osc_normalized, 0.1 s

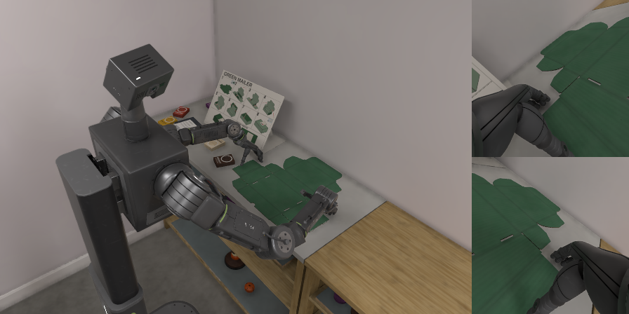R 626 -208 18, -13 19 -97, 98 17 -9, 81, tips 13 -10 103, 18 89 104, 4 89 105, -11 90 102, -24 88 86. L 642 214 18, -14 -18 -97, -97 24 9, 81, tips 13 10 103, 18 -89 104, 4 -89 105, -11 -90 102, -24 -88 86. Base. Camera -255 -822 1053, 49 64 -59, 79 -61 0

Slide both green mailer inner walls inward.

[-0.029, 0.001, 0.005, 0.000, 0.000, 0.000, -1.00, 0.000, 0.000, 0.000, 0.000, 0.000, 0.000, 0.000, 0.000, 0.000, 0.000, 0.000, 0.000, 0.000, 0.000, 0.000, -0.030, -0.001, 0.007, 0.000, 0.000, 0.000, -1.00, 0.000, 0.000, 0.000, 0.000, 0.000, 0.000, 0.000, 0.000, 0.000, 0.000, 0.000, 0.000, 0.000, 0.000, 0.000, 0.000, 0.000, 0.000]
